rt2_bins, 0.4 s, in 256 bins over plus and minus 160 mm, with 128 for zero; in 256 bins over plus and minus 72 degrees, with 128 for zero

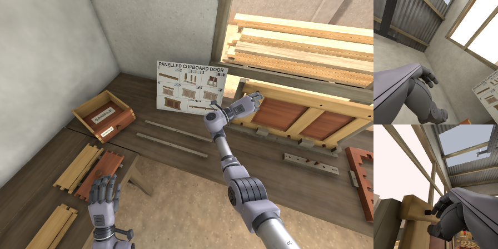R 706 -339 273, 52 -81 -27, -24 -44 86, 23, tips 15 27 125, 22 66 124, 5 66 126, -11 40 66, -27 38 59. L 394 260 171, 98 0 -18, -18 0 -98, 62, tips 15 -8 124, 24 -85 125, 5 -86 125, -14 -86 122, -36 -86 109. Base. Head -3 54. Camera 231 -3 751, 59 -3 -81, -5 -100 0

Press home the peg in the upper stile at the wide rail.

0 99 119 118 132 137 123 190 128 128 128 128 129 129 128 128 128 128 128 128 128 128 128 128 128 128 128 128 128 91 128 128 128 128 128 128 128 128 128 128 128 128 128 128 128 129 128 128 128 128
